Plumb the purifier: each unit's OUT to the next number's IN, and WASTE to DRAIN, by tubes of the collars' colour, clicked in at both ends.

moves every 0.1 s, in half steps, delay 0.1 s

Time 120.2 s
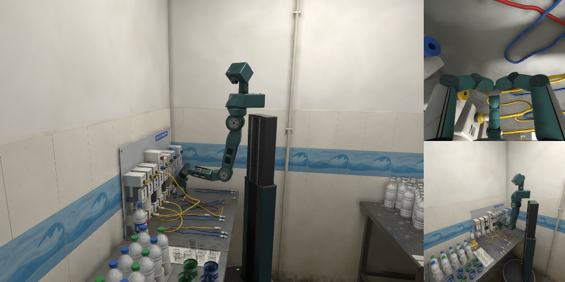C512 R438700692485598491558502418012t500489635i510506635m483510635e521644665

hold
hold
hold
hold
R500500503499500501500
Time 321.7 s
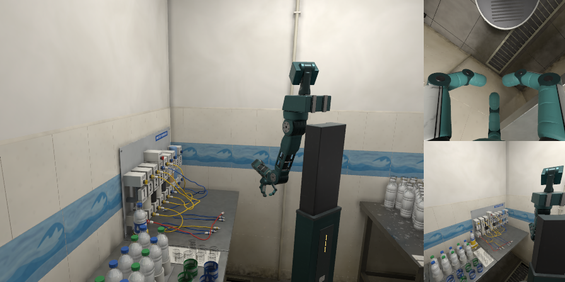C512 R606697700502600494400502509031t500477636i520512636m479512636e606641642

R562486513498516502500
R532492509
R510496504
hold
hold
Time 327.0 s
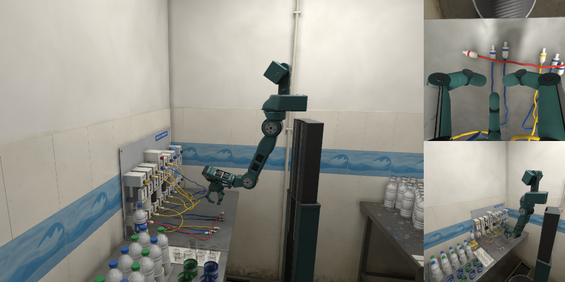C512 R510693662505600494431499427031t500477636i520512636m479512636e555640623

R529536578493536499500
R531564554494538497500
R528566526495530496500
R521550505498520496500
R512526496499510498500
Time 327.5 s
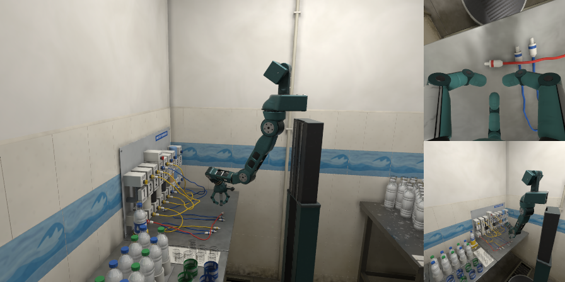C512 R517706674504599488414497449031t500477636i520512636m479512636e553637632

R506510494
hold
hold
R503514489504500503500
R507530480505502509500
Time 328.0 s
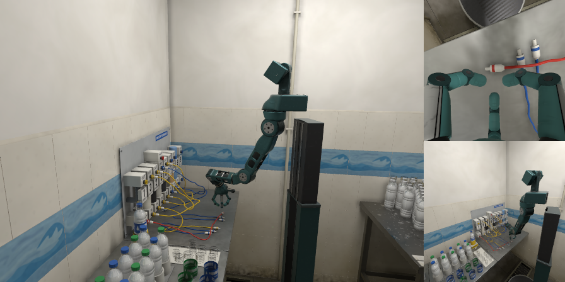C512 R518708673503599488413497450031t500477636i520512636m479512636e553637632

R511538474506502511500
R511536474506502511500
R507536483
R502534492
R499526498
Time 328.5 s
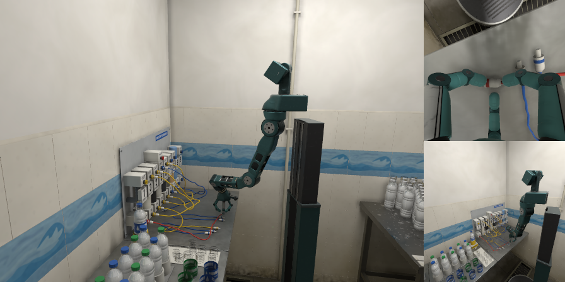C512 R520717669497600491413493451031t500477636i520512636m479512636e558640628

R499516498
hold
R501502497
hold
hold
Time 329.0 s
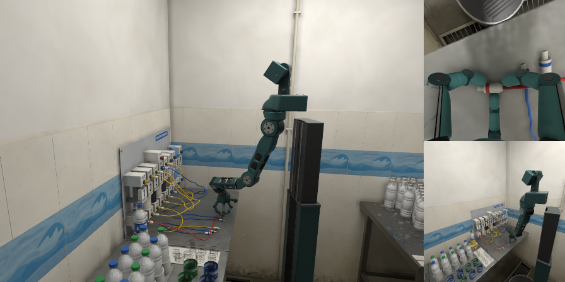C512 R520719669497600491413493451031t500477636i520512636m479512636e558640628

hold
hold
Rt500505500i496498500m504498500
hold
Ri496498500m504498500
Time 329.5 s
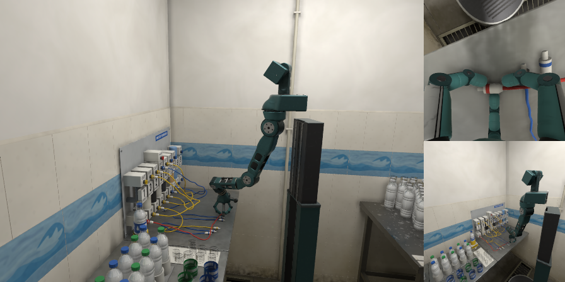C512 R520719669497600491413493451024t500480636i518510636m482510636e558640628

Rt500503500i496498500m504498500
Rt500503500i496498500m504498500
Rt500499500i496498500m499500500
Rt500503498i495497497m505497497
Rt500510493i486492489m515492489
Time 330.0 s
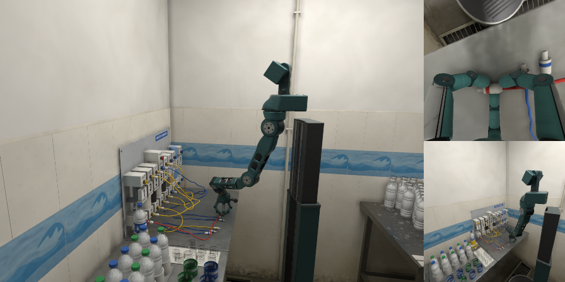C512 R520719669497600491413493451019t500482636i514508637m483510637e558640628

Rt500513491i484491486m518489486
Rt500511493i485491488m517490487
hold
Ri487492491m518490488
hold
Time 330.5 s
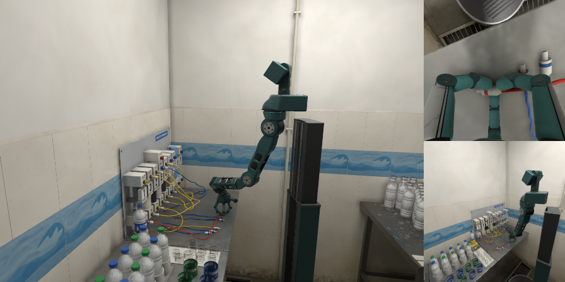C512 R520719669497600491413493451013t500487634i511506634m484509636e558640628

Rt500509494
hold
hold
Rt500509494i486492490m519489487
hold
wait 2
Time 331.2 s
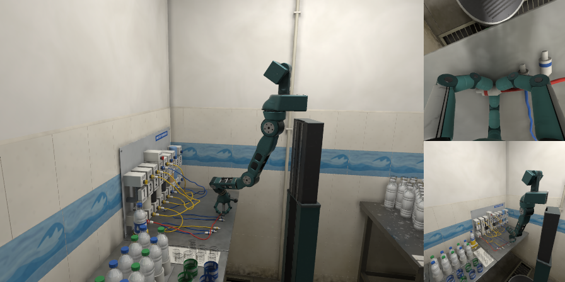C512 R520719669497600491413493451012t500488634i510506634m484510637e558640628

hold
hold
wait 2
R500500496
hold
hold
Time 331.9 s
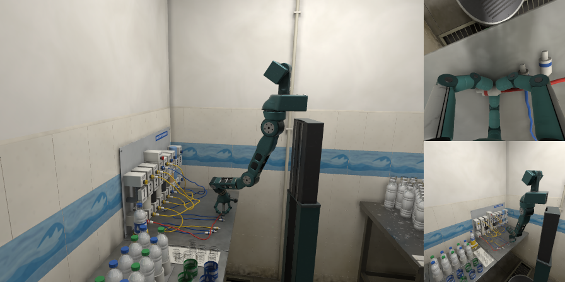C512 R520719668497600491413493451012t500488634i510506634m484510637e558640628

hold
R494476497499490507500
R485446492500480516500
R477414487497470524500
R473394483497464529500t500511493i484491488m522487484
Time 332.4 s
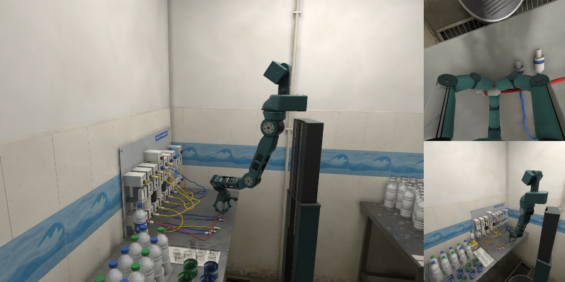C512 R518712668490599491419487443012t500488634i510506634m484510637e564642624

R473382483499460532500t500512491i482490485m524486481
R474382482499460532500t500513490i481489483m526485478
R479382482501462531500t500513490
R482380480503462530500
R489380476504462532500
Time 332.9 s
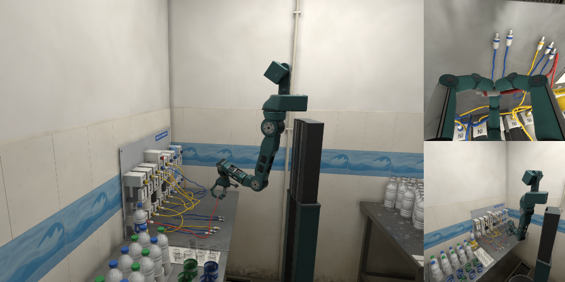C512 R511682664468593484448469420010t500490634i509505633m483510637e570644620

R491380475504462532500
R490380473506460533500
R487380473507458535500
R481384474508456536500
R474386478511454537500
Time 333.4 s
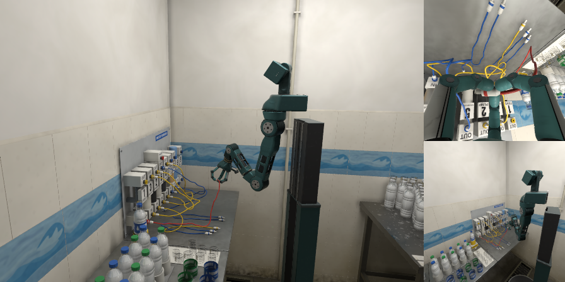C512 R508651657449582475490465407010t500490634i509505633m483510637e569643623

R461388483512450535500
R447396490512448530500
R422414504515452519500
R401438515519460506500
R383462520519468494500
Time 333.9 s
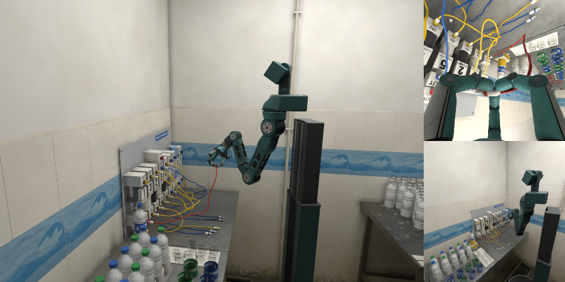C512 R494625655445574461537480409010t500490634i509505633m483510637e553634639

R376482519519476485500
R374496519520484482500
R374502519522486481500
R376506519521486484500
R377508521521484484500
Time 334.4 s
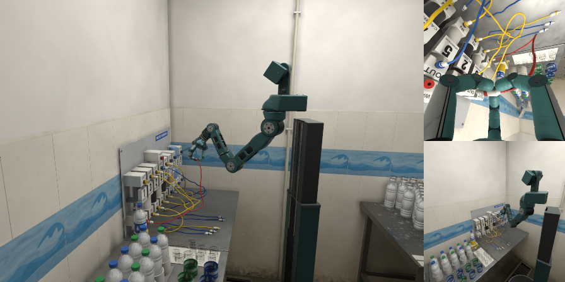C512 R463621662464586465553488416010t500490634i509505633m483510637e528617643

R379510525520484487500
R384512524521486489500
R406510519519488492500
R431508510516492496500
R464506506511496499500
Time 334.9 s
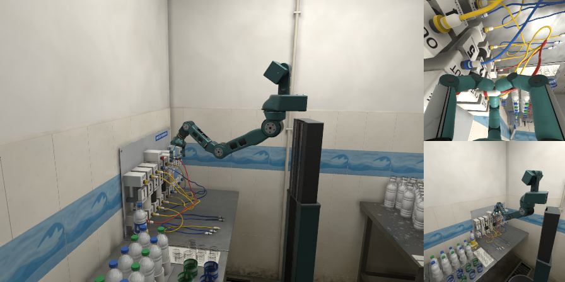C512 R435623668478594475563494423010t500490634i509505633m483510637e512596642

R488504499
Rt500511491i482490485m526485480
Rt500508494i486492490m522488485
Ri487492490
hold
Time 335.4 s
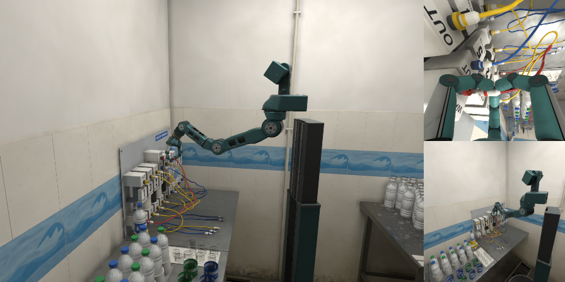C512 R433623669478595478564497423010t500490634i509505634m483510638e511595642

hold
hold
hold
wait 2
R501502497
hold
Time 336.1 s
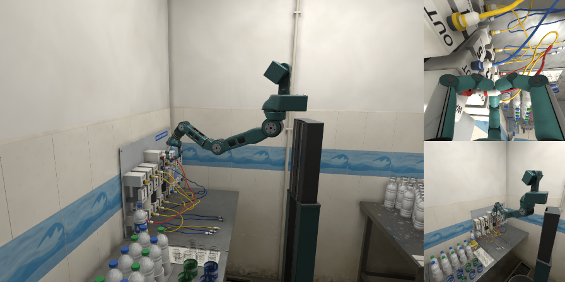C512 R433624669478595478564497423011t500490634i509505634m483510638e512595642

hold
hold
R494500501501502497500
R486502503501504497500
R483500502499504498500
R489502501
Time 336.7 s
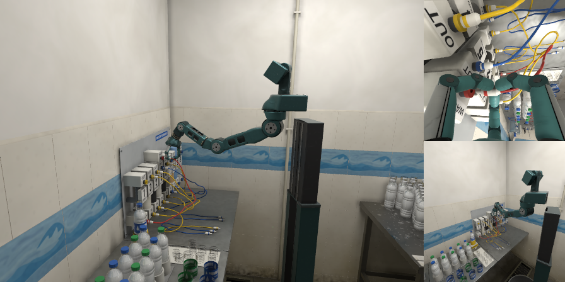C512 R431624670479595478563496422011t500490634i509505634m483510638e510592642

R491498500
R491500500
R490498499
R487498498t500510493i484491488m524486482
R487498498t500511491i483490485m526485479
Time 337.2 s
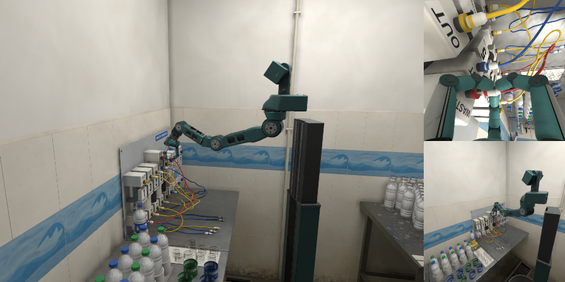C512 R429624670479595478562495422010t500490634i509505634m483510638e509588643

Rt500513490i481489483m528484477
hold
hold
R486498499
R479500500
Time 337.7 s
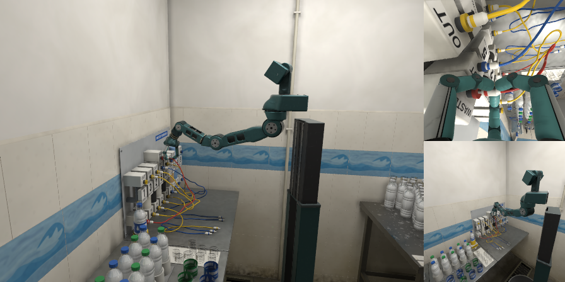C512 R429624670479595478562495422010t500490634i509505634m483510638e509587643

R475500500
R472498499
R468498499501500502500
R463498499
R463500499
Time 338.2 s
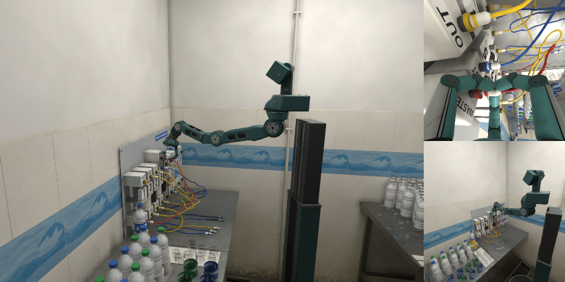C512 R428624670480596478562495422010t500491634i509505634m483510638e507581643

hold
hold
hold
hold
hold
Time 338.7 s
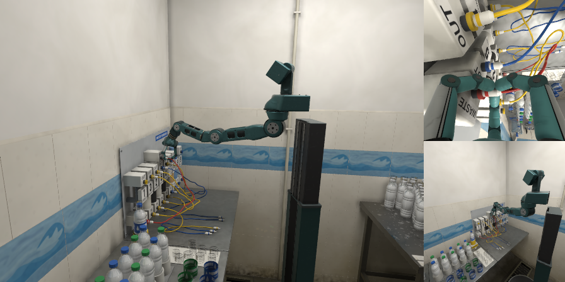C512 R426624671480595478563495422009t500491634i509505634m483510638e506580643

R482498496
R491498496
R502498495
R511498494
R512498493
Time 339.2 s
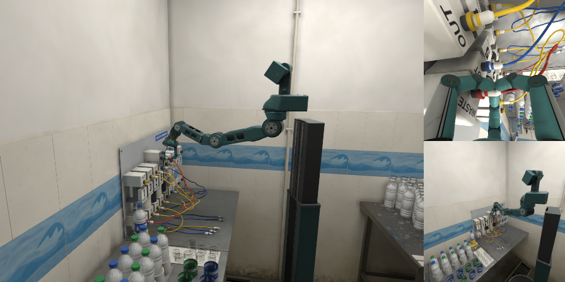C512 R427624671479595478563496422009t500491634i508505634m483510638e508587643

hold
hold
hold
hold
R506500494t500512490i482489483
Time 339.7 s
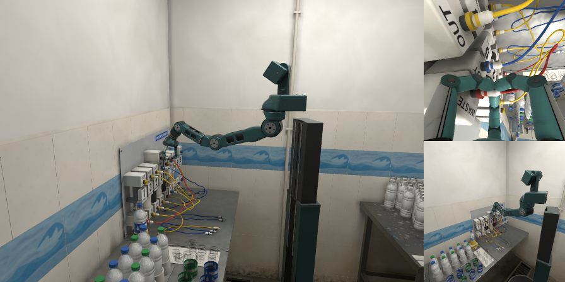C512 R427624670479595478562496422009t500491634i508504634m482510638e509588642

Rt500506494i488493489m522487483
R505500493t500495500i501501498m509495493
Rt500486503i511506502m499501498
R503500494t500486503i513507502m497502498
R505498493t500488503i513507503
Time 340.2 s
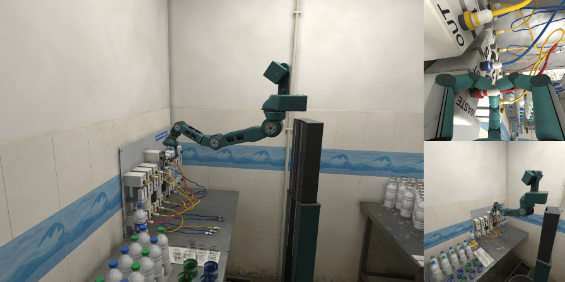C512 R427624670479595478562495422023t500480636i516509635m481511637e508587642

R503494494t500495501i506504502
R503492494i501501501
R505488497t500501499
R512482501
R522474502t500502500
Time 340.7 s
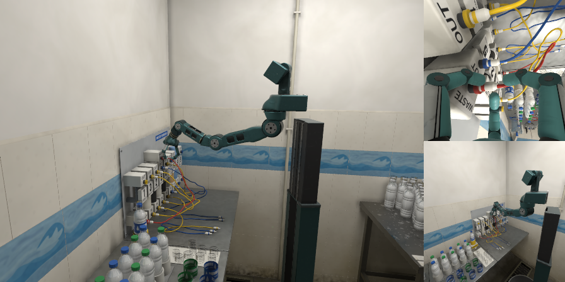C512 R428621670479595478562496422032t500476636i521512637m479512636e509588642

R528470501t500501500
R521480500
R508492498
hold
hold
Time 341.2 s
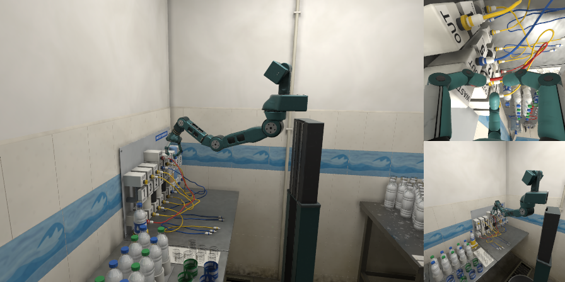C512 R432617670479595478562496422031t500477636i521512637m479512636e510590643

hold
hold
R528498505503510501500t500497500i502501500m498501500
R557494512503520501500
R590492519504530503500
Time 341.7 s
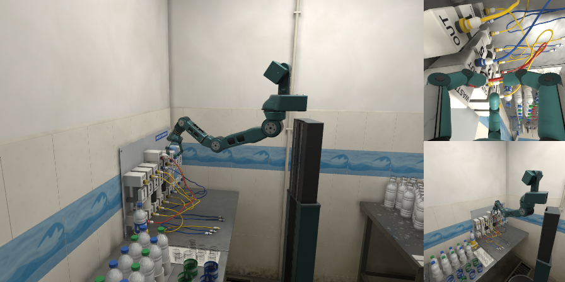C512 R437617671477595481557497418034t500474636i522513637m478513636e512595643

R611484520506536503500
R624482519506538503500
R625480516506538506500
R623494513504540507500
R619516510503544505500
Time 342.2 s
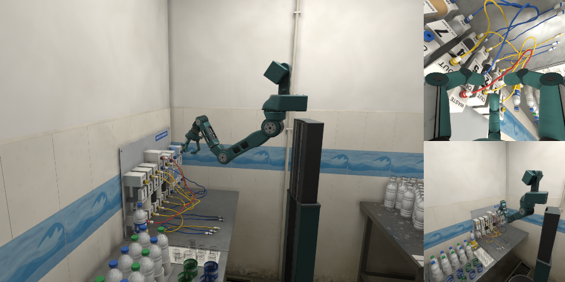C512 R467613677467594495527504404036t500474636i523513637m478513636e524613643

R605550505498546501500
R587580501495548498500
R565604494491548496500
R548614488488544495500
R537618484487540493500
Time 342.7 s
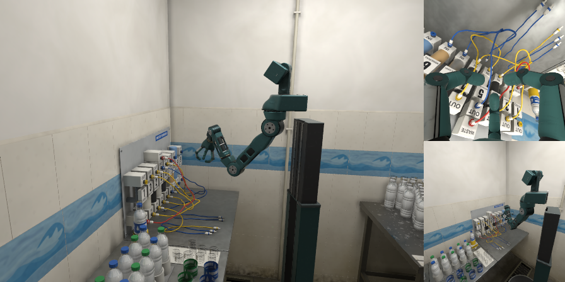C512 R488633677467594503486499401036t500474636i523513637m478513636e540630635

R536620483487540493500
R533620482490540494500
R530616484491538496500
R517594489494530497500
R505568493496520497500
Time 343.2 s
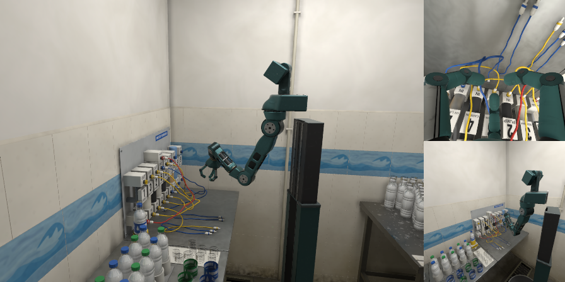C512 R495662673472596505455491411036t500474636i523513637m478513636e553638626

R498536496499510498500
hold
hold
hold
hold
hold
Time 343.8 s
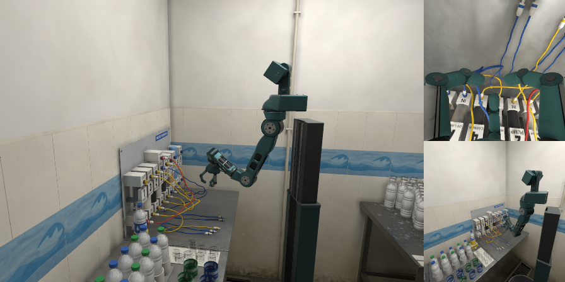C512 R495666673473596505451491413036t500474636i523513637m478513636e554639626

hold
R496498497
hold
hold
hold
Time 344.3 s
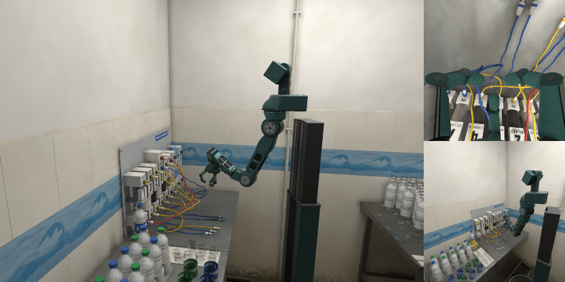C512 R495666673473596505451491413036t500474636i523513637m478513636e554639626

R499524498
R497546499
R497558499
R497554499
R497554499
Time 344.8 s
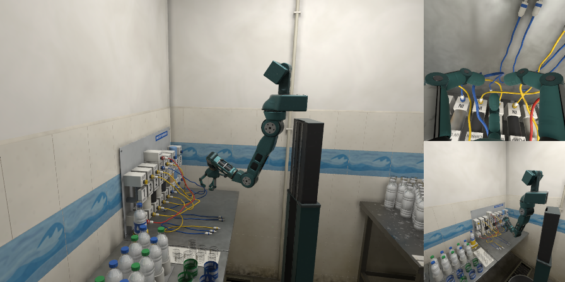C512 R494676674473596505451491413036t500474636i523513637m478513636e556640624

R496556497
R496556497
R497552499
R499532498500500500500
hold
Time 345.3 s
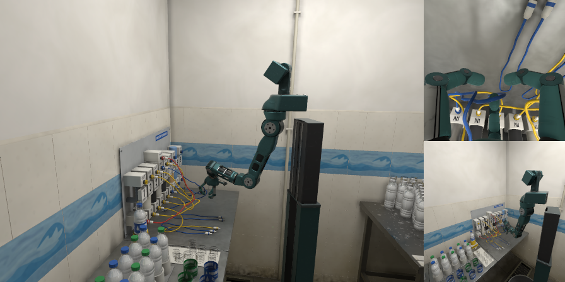C512 R494689674473596505451491413036t500474636i523513637m478513636e558641623

R499500498
hold
Rt500504500i497498500m502499500
Rt500506500i495497500m504498500
hold
Rt500504500i495497499m504498500
Rt500503500i495497499m504498500
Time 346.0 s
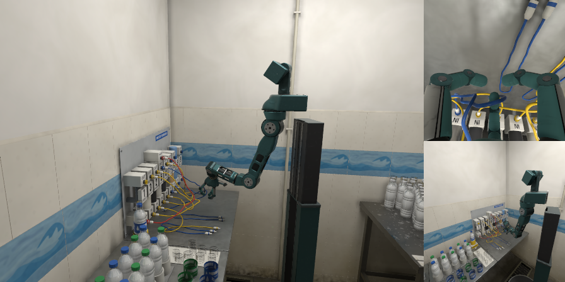C512 R494689674473596505451491413026t500479636i518510637m481511636e558641623

Rt500503500i495497500m504498500
Rt500503500i496498500m504498500
R499500498t500504500i496498500m504498500
Rt500504500i496497500m504498500
Rt500504500i496498500m504498500
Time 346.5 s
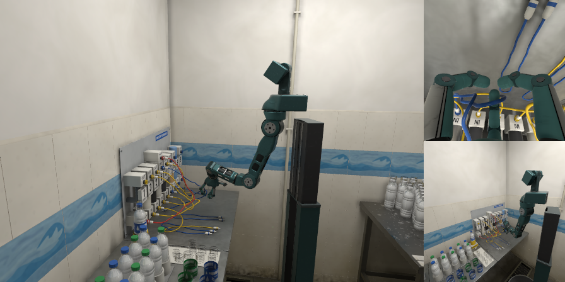C512 R494689674473596505451491413014t500484637i512507636m486508636e558641623

Rt500504500i496498500m504498500
Rt500505500i496497500m504498500
Rt500505500i496497500m504497500
Rt500505500i496498500m504497500
Rt500505500m505497500
